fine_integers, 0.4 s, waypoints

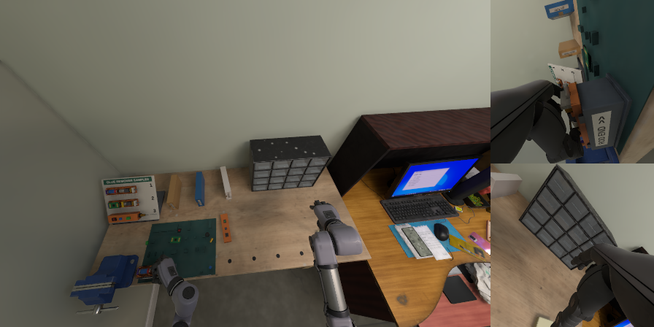R 445 -337 1108, 8 -22 -97, 100 -2 9, 96, tips 15 -12 123, 26 105 124, 5 106 125, -16 106 122, -40 102 103. L 346 386 954, 5 93 -37, -98 -2 -19, 13, tips 16 -26 109, 22 -64 110, 5 -45 63, -12 -43 56, -28 -40 51. Base. Camera 235 -7 1804, 61 -6 -79, -9 -100 0
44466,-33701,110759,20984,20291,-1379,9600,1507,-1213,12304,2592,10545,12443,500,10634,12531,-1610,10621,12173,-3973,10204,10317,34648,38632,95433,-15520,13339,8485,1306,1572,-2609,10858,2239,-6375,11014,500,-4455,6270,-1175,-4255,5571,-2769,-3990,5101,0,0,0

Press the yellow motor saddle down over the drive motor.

44507,-33706,110751,20984,20290,-1381,9600,1499,-1201,12307,2592,10539,12445,500,10631,12533,-1610,10615,12175,-3972,10200,10320,34658,38597,95246,-15315,13322,8582,0,1842,-4215,10234,2143,-4786,10103,500,-4463,6272,-1164,-4259,5563,-2721,-3894,5223,-15,0,-1
